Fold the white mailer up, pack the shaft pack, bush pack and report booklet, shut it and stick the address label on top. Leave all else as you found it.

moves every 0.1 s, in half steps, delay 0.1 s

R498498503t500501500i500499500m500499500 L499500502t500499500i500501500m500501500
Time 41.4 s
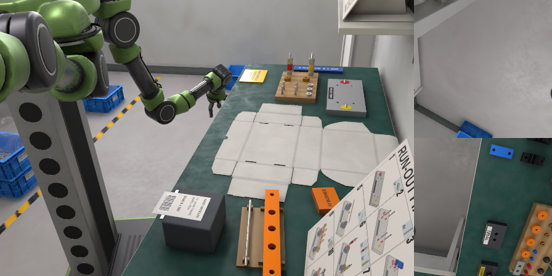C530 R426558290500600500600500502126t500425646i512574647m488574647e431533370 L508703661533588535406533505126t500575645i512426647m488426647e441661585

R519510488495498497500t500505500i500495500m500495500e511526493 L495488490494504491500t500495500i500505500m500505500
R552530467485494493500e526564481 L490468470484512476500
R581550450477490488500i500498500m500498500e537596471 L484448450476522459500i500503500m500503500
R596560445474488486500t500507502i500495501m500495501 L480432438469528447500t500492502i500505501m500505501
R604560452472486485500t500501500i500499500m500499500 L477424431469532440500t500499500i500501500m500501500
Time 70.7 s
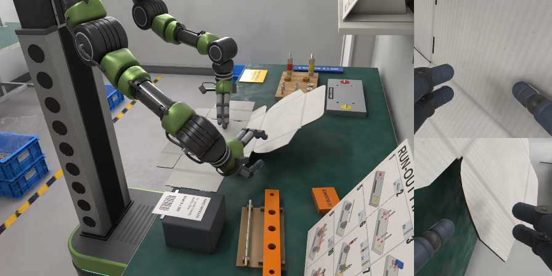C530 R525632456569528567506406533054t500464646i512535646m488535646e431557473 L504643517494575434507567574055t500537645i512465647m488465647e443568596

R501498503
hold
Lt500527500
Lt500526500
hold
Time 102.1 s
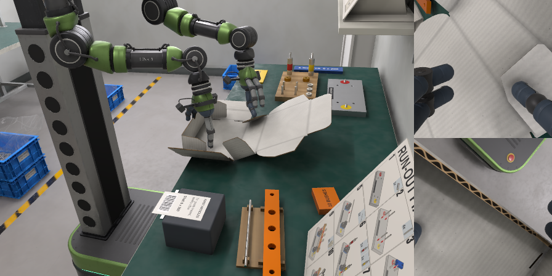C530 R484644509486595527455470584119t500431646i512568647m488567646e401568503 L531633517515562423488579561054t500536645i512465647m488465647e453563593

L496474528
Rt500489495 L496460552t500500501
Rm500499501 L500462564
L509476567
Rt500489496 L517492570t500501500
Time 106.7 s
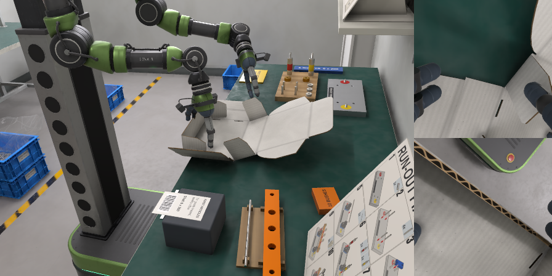C530 R484644509486595527455470584120t500431645i512568647m488568646e401568503 L534635555516587453507452413079t500549646i512453647m488453647e443567607

L489482484463448566500
Rm500499501 L488482481461450565500
L491482477460452563500
L490484475462454561500
L490486470462458556500
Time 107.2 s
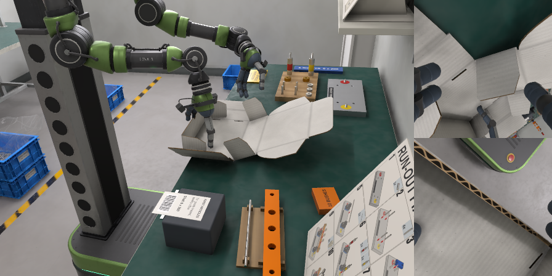C530 R484644509486595527455470584120t500431646i512568647m488568646e401568503 L531630552498573432563448442079t500549646i512453647m488453647e441567607

L491490466463460555500
L492492464467462552500
L493494462468466551500
L495496464470468547500
L496500465472470544500
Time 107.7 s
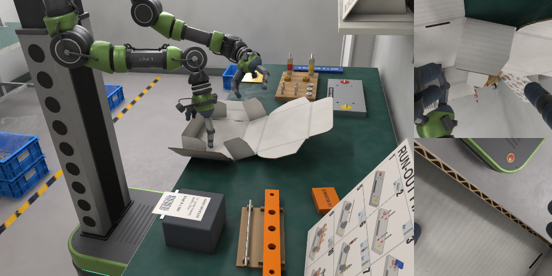C530 R484644509486595527455470584120t500431645i512568647m488568647e401568503 L529627544496547412595474481079t500549646i512453647m488453647e438568607

Rm500497501 L497504467476472542500
L497508467478474538500
L497518463484478530500
L499530457489484524500
L502542452494490517500
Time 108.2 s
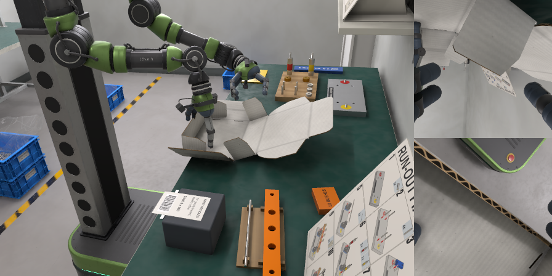C530 R484644509486595527455470584120t500431645i512568647m488568647e401568503 L528628537502532405600499502079t500549646i512453647m488453647e436568606

L503544454497494512500
L503534466
hold
L502506494502500501500
hold
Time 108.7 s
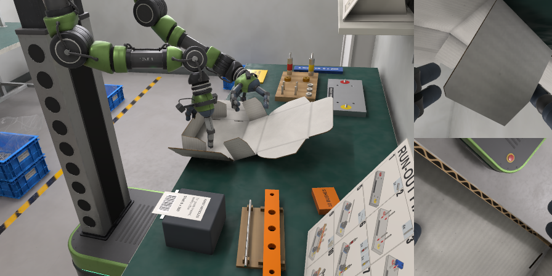C530 R484644509486595527455470584120t500431645i512568647m488568647e401568503 L528635529504529404599508506079t500549646i512453647m488453647e442567604

hold
hold
L498504499502500501500t500496500i500504500m500504500
L496504500501500503500t500489500i500511500m500511500
Rt500490496 L487498501496498502500t500489500i500512500m500512500
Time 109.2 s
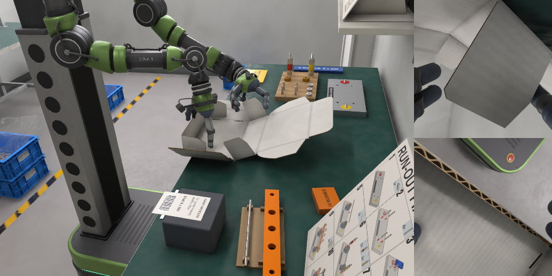C530 R484644509486595527455470584120t500431645i512568647m488568647e401568503 L528635529503530405599509506072t500545646i512456647m488456647e442567604

L481490504492494502500t500494500i500505500m500505500
L474486507490494501500t500487498i500508499m500508499
L469486509490498501500t500478494i500514497m500514497
L468488510490502501500t500480496i500513498m500513498
L466492512489504502500t500505501i500498500m500498500
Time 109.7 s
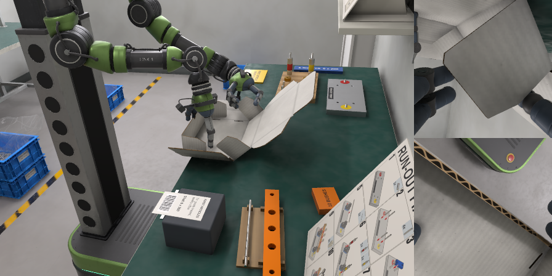C530 R484644509486595527455469584120t500431645i512568647m488568647e401568503 L522632531505523403599510508035t500524642i512472645m488472645e435568606

L468496513489506502500t500514504i500492502m500492502
L465500514491508504500t500518504
Rt500490497 L464502515493514503500t500511502
L462506516493518503500t500506500
L462510519496522502500t500501500
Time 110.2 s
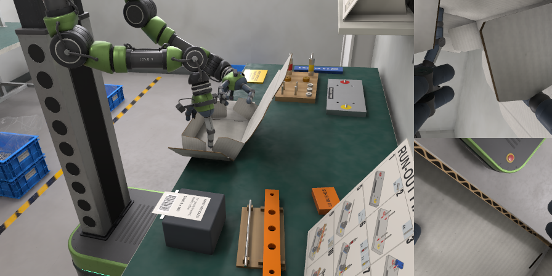C530 R484644509486595527455469584120t500431645i512568647m488568647e401568503 L514631535497517401599512499061t500543647i512465647m488465647e432568607

L463514517498524503500t500498499
Rt500491497 L472516515501522503500t500496500
Rm500497500 L478516512501518503500t500495499
L487518506502512501500t500495500
L494520501t500496499
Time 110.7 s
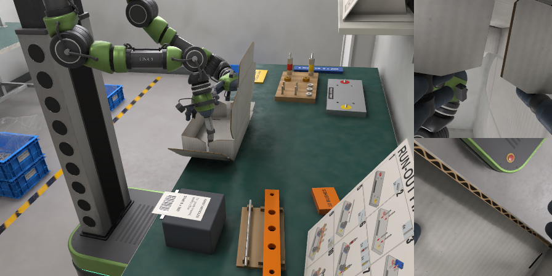C530 R484644509486595527455470584119t500431646i512568647m488567647e401568503 L508633538484516403598512485058t500540646i512465647m488465647e434568607

Lt500499500i500501500m500501500
Rm500499501 L499514497t500496499i500503499m500503499
Rm500500501 L499514497t500495499i500505499m500505499
Lt500497499i500503499m500503499
Lt500499500i500501500m500501500
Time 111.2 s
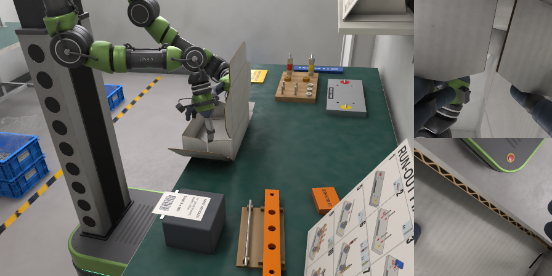C530 R484644509486595527455470584119t500431646i512568647m488567647e401568503 L508634538482516403598512484050t500534645i512467646m488468646e436568607

R498514499t500488496i500503500m500503500 Li500499500m500498500
R496502500t500487496m500504500 Lt500501501
R490486501t500487496m500504500
R476464504 Lm500498500
R466446509505500503500t500501501
R469456509t500508503m500499500 Lt500503500i500501500
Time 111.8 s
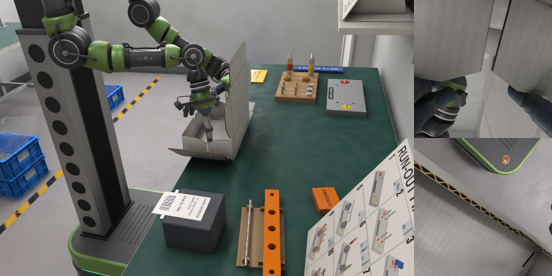C530 R482640510484594529455467583126t500418642i512571647m488572647e399568503 L508634538482516403598512484050t500532645i512464646m488466646e435568607

Rt500509504
Rt500507502
hold
hold
R492456502t500508500i500492500m500492500 L496512500500500500500
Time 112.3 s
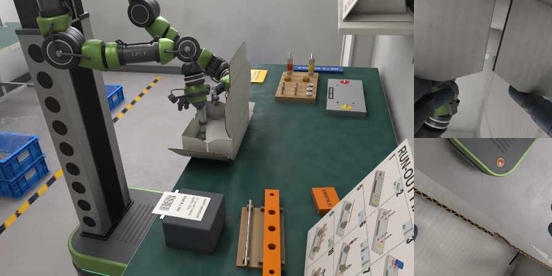C530 R479636511483594530455466583126t500428645i512571647m488571647e395568503 L508634538482516403598512484051t500533645i512465646m488466646e435568607

R482416503502504501500t500513500i500488500m500489500 L494510501499500497500t500503501
R474406496506518499500t500512500i500488500m500489500 L494510501498500496500
R472428485511534498500t500512500i500489500m500490500 L494508501499500494500
R467450474517548499500t500512500i500489500m500490500 L496508500497500493500
R465464466524558503500t500512500i500489500m500489500 L496508500498500492500i500500501
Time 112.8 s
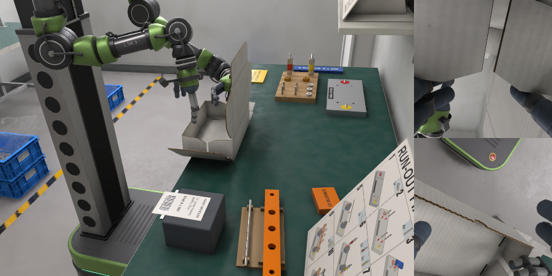C530 R475621509489593536466463586097t500443646i512556647m488557647e390568503 L508634538482516403598509484052t500535645i512465646m488466646e435568607

R457478459531564508500t500512500i500489500m500490500
R450492452536570511500t500512500i500489500m500489500
R444506446538574515500t500511500i500488500m500489500
R439518443538578515500t500505500i500495500m500489500
R438528442535582515500t500505500i500495500m500495500
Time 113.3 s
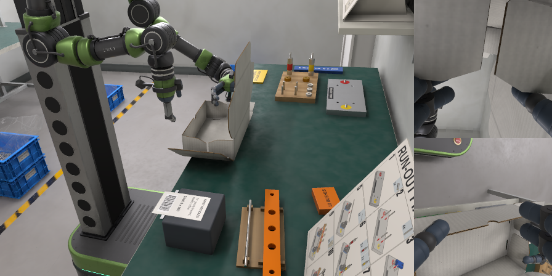C530 R464619498511579561519438576061t500461646i512539647m488540647e381567508 L508634538483516403598508484054t500536646i512464647m488466646e435568607

R438536442531584518500t500501500i500499500m500500499
R439542443528586520500t500506499i500495499m500497499
R442548442525586520500t500501500i500497500m500498500
R446554440525586520500t500505500i500496500m500495500
R453558440528586520500t500499500i500499500m500499500
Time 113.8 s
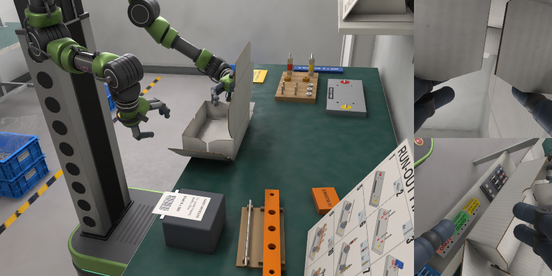C530 R452626487539569561563431537054t500464645i512536646m488536647e379566517 L508634538483516403598508484054t500537646i512464647m488466646e435568607

R460560439530586516500t500499500
R468562442531584515500i500501500
R480560445530584516500
R496556450530584516500
R521546456528580515500
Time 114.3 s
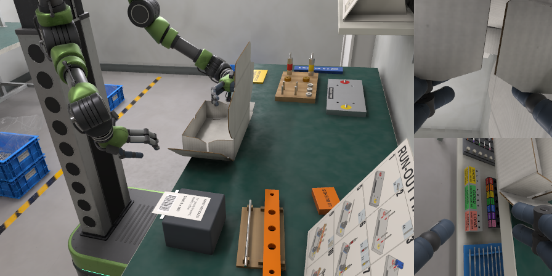C530 R446640473566563541575439474054t500464645i512535647m488535646e387567520 L508634538483516403598508484054t500537646i512464647m488466646e435568607

R541536465529576514500
R561522475530568509500
R572510484530560505500
R578500493532552501500
R573494497531544500500
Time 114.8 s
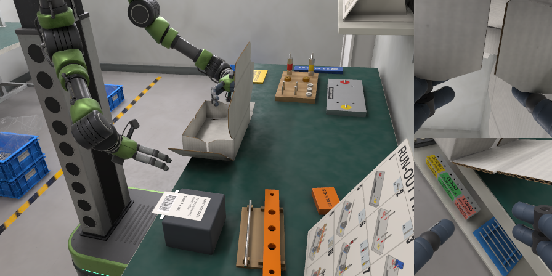C530 R457646466577562517551456426054t500464645i512535647m488535646e390568515 L508634538483516403598508484054t500537646i512464647m488466646e435568607

R550494499522528499500
R525496502
hold
hold
hold
hold
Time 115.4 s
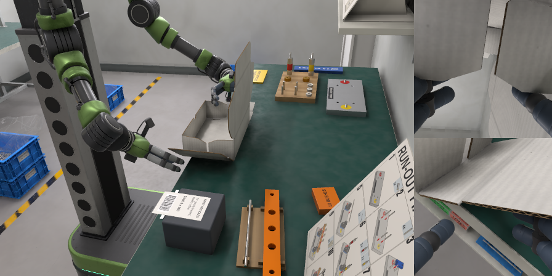C530 R466645466579560512538466414054t500464645i512535647m488535646e390568511 L508634538483516403598508484055t500537646i512464647m488466646e435568607

hold
R498498499
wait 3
R523500498498500499500
R543498496
R550492499495492497500
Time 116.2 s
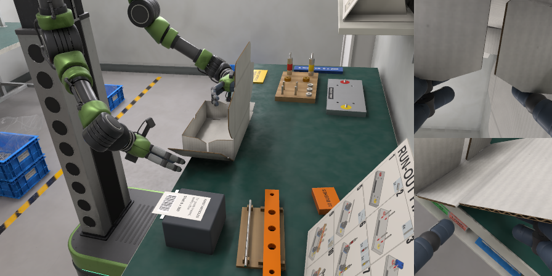C530 R468645465579560511538466414054t500464645i512535647m488535646e390568511 L508634538483516403598508484054t500537646i512464647m488466646e435568607

R543486503493480496500
R532478509487472494500
R525474516483466494500
R519468526476468489500
R517466530471470489500
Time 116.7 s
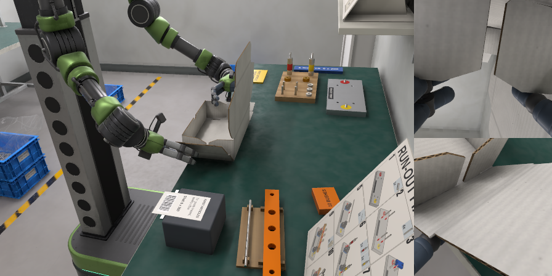C530 R476641467579558520551457425054t500464645i512535647m488535646e393568506 L508634538483516403598508484055t500537646i512464647m488466646e435568607

R512468534468472487500
R512470534468472487500
R511476535466474486500
R508480536465476488500
R506484535464478489500
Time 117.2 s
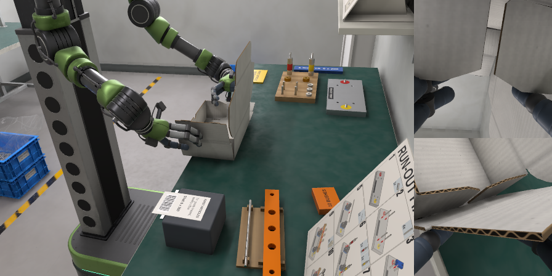C530 R479635474580556523559436451054t500464645i512536647m488535646e388568511 L508634538483516403598508484055t500537646i512464647m488466646e435568607

R505486534464478489500
R505488529466476490500t500499500
R504492524467474493500
R502494520465474495500
R500498519465474495500
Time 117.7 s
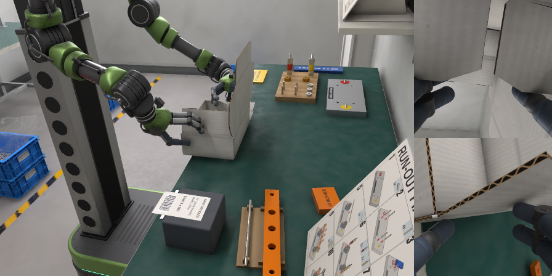C530 R480632480579557522560423481055t500464645i512536647m488535646e380566515 L508634538483516403598508484055t500537646i512464647m488466646e435568607

R500500519466474497500i500499500
R501500517467472500500t500499501
R504502517467472503500
R504502517466472505500i500498500
R504504517467472507500
